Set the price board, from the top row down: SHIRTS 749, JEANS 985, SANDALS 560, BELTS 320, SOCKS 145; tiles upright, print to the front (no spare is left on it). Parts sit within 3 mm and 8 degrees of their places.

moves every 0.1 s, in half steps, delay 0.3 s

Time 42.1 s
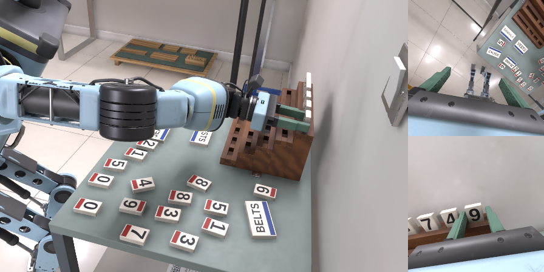C536 R573611426598505478478500402043e476585378 L471558525500600500523500403110e416540565

R423490520538498519500
R408502524559500533500
R396514529572504540500
R390524531572508542500
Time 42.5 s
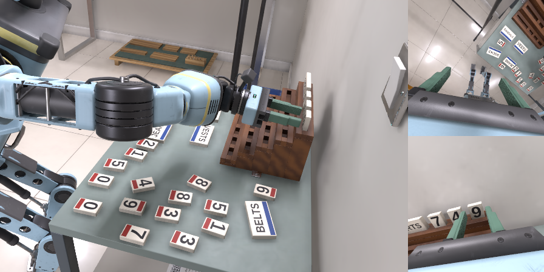C536 R563609429597511480479509403043e473581373 L471559525500600500523500403110e416540565

R386532533568514545500e488504473
R381536536564518547500e493506485
R379538538558522549500e498510494
R381544538554528552500e502516498
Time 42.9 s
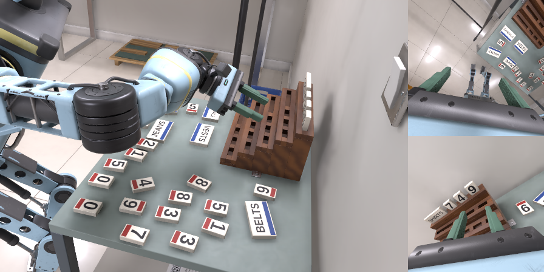C536 R543611434590542490470545416043e470581366 L471558525500600500523500403110e416540565

R381546540553532554500e502518502
R379546542549536556500e506520505
R385546540545540560500e507526507
R391548539542546567500e507530507
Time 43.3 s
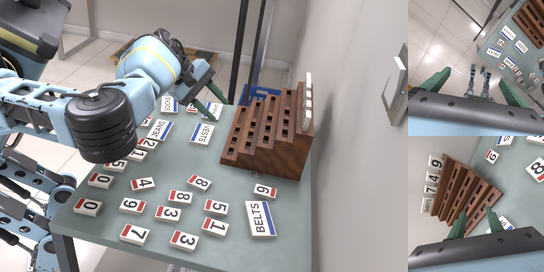C536 R517619442569573503439560448043e469583363 L471558525500600500523500403110e416540565

R406546534534546565500
R428542528525542560500
R451534520518532547500
R473528510510520527500
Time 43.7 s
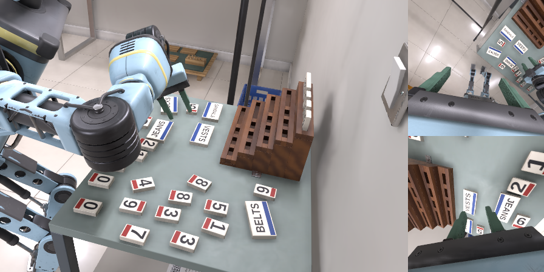C536 R492629451534592517407536490043e470588364 L471558525500600500523500403110e416540565

R486520505505510514500
R494512502
R500506500500500502500
hold
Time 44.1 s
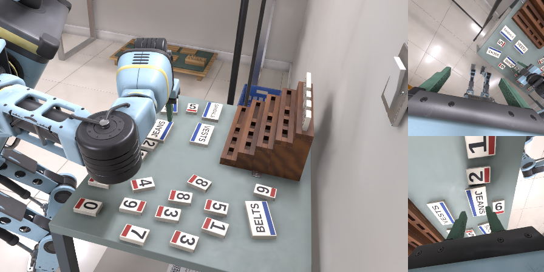C536 R481637455507597525401503517043e471595364 L471558525500600500523500403110e416540565

hold
hold
R500510500500500500518
R502520500498500498500
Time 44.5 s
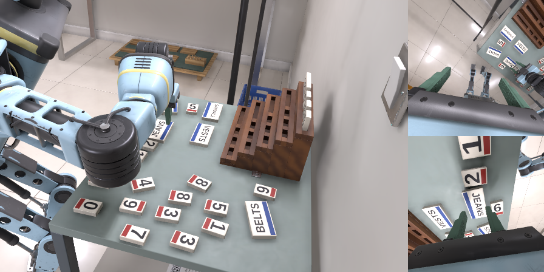C536 R480639455505597526402500518043e471596364 L471558525500600500523500403110e416540565

R502530500498498498500
R502536500
R500538498
R500534498
